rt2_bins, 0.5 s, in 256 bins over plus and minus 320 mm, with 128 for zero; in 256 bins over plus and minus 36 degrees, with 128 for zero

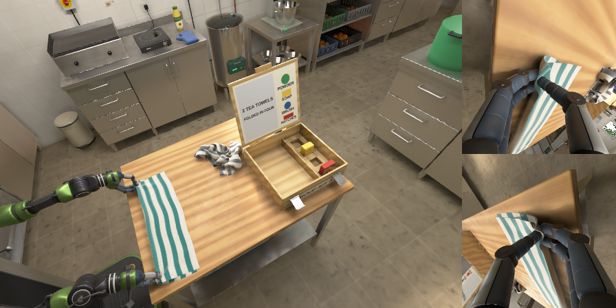R 435 -255 30, 54 -5 -84, -80 29 -53, 0, tips 0 -3 146, 12 10 147, -12 9 147. L 474 214 30, 54 -5 -84, 83 20 52, 0, tips 0 5 145, 12 -6 147, -12 -8 147. Base. Camera 664 -613 952, 26 59 -76, 85 -51 -11

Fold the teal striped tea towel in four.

0 128 128 128 128 128 128 219 128 113 132 128 140 131 128 140 130 128 128 128 128 128 128 213 128 142 131 128 116 130 128 115 131 128 128 128
